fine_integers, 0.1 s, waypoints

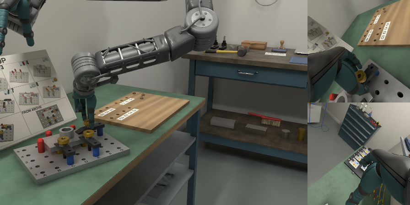R 634 -47 370, 0 0 -100, 100 0 0, 96, tips 15 -12 123, 21 106 124, 4 106 125, -13 107 122. L 335 -28 82, 0 0 -100, 83 56 0, 49, tips 18 -11 125, 24 -74 126, 6 -74 125, -10 -42 61. Base. Camera 1221 390 471, -92 -21 -32, -22 97 1
63378,-4748,36958,-22204,-22220,17,9600,1495,-1205,12306,2111,10565,12424,395,10633,12532,-1254,10669,12162,33503,-2795,8241,-14768,-27692,-50,4856,1847,-1076,12466,2394,-7447,12550,629,-7418,12498,-995,-4218,6090,0,0,0

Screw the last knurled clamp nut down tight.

63412,-4795,37010,-22211,-22222,7,9600,1492,-1200,12307,2112,10562,12425,393,10631,12533,-1256,10666,12164,33719,-2914,9496,-15130,-27496,-50,4079,1547,-1876,12466,2387,-7508,12574,631,-7443,12494,-991,-4036,6607,33,-11,-2
